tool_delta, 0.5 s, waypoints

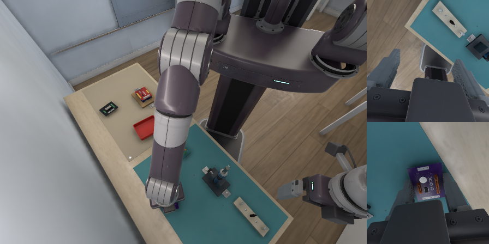R -40 617 69, 0 100 -1, -96 0 -26, 52. L 305 449 46, 0 100 0, -94 0 35, 94. Base. Camera 634, 1 85 52, 100 -2 0

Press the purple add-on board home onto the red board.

R448501449499500529490 L500500500 B500500500
